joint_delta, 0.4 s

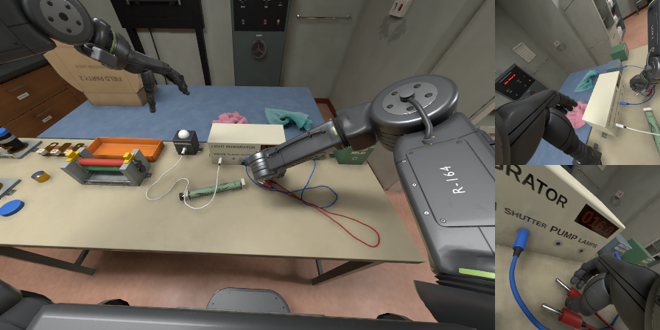R joints 105 11 -132 104 62 -72 139, 518 -67 13, 5 3 -100, 81 -58 2, 21, tips 12 23 104, 20 56 105, 5 56 106, -8 34 56, -18 33 50. L joints -38 123 54 102 120 -52 -1, 526 217 316, 4 -8 -100, -78 61 -8, 81, tips 13 10 103, 18 -89 104, 3 -90 105, -11 -90 102, -24 -88 86. Torso joints 713. Base. Camera 132 5 521, 66 3 -75, 4 -100 0

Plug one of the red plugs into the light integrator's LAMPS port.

R500516498513507482524499t500500500i500499500m500500500r500500500l500500499 B500500500
